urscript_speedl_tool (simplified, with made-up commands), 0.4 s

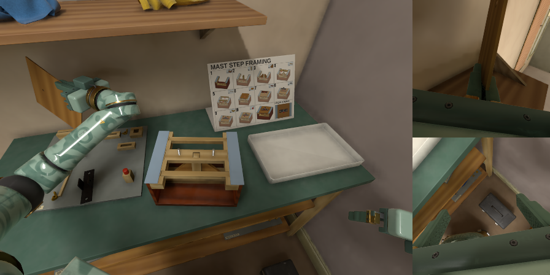R 412 446 145, 14 91 40, 94 1 -34, 110. L -410 267 465, -92 -8 38, -38 -10 -92, 2. Base. Head 20 46. Camera 548, 0 72 69, 100 0 0

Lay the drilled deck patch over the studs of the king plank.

right: speedl(in_tool([0.000, 0.000, 0.000, 0.00, 0.00, 0.00]), a=5)
right: rq_move(0)
left: speedl(in_tool([-0.037, 0.058, -0.226, 0.92, -0.91, 0.20]), a=5)
left: rq_move(254)
set_base([0.000, 0.000, 0.000])
set_head([0.00, 0.00])
